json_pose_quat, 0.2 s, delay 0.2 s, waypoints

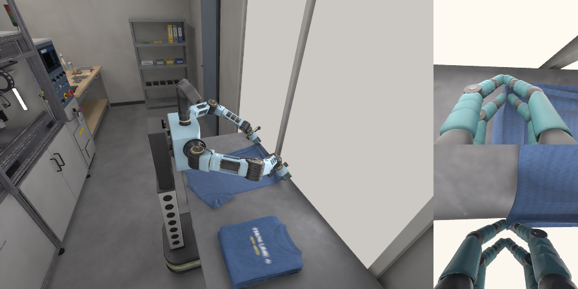R 670 -197 901, 61 -2 -79, 4 100 0, 0, tips 19 -3 131, 19 7 133, -19 3 132, -19 -6 132. L 672 238 902, 61 1 -79, 3 -100 1, 0, tips 18 2 131, 19 -7 133, -19 -5 133, -19 11 132. Base. Camera -54 -998 1810, 24 80 -56, 96 -28 1
{"right": {"position": [0.670, -0.197, 0.901], "rotation": [0.325, 0.021, 0.946, -0.005], "gripper": 0.000, "thumb": [0.019, -0.003, 0.131], "index": [0.019, 0.007, 0.133], "middle": [-0.019, 0.003, 0.132], "ring": [-0.019, -0.006, 0.132]}, "left": {"position": [0.672, 0.238, 0.902], "rotation": [0.001, -0.946, -0.014, -0.325], "gripper": 0.000, "thumb": [0.018, 0.002, 0.131], "index": [0.019, -0.007, 0.133], "middle": [-0.019, -0.005, 0.133], "ring": [-0.019, 0.011, 0.132]}, "base": [0.000, 0.000, 0.000]}

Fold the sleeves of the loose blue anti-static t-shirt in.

{"right": {"position": [0.684, -0.189, 0.874], "rotation": [0.328, 0.025, 0.944, -0.009], "gripper": 0.001, "thumb": [0.019, 0.025, 0.111], "index": [0.019, -0.036, 0.096], "middle": [-0.019, -0.038, 0.096], "ring": [-0.019, 0.034, 0.098]}, "left": {"position": [0.687, 0.248, 0.875], "rotation": [0.007, -0.944, -0.025, -0.328], "gripper": 0.001, "thumb": [0.018, -0.027, 0.110], "index": [0.019, 0.035, 0.098], "middle": [-0.019, 0.037, 0.097], "ring": [-0.019, -0.032, 0.099]}}
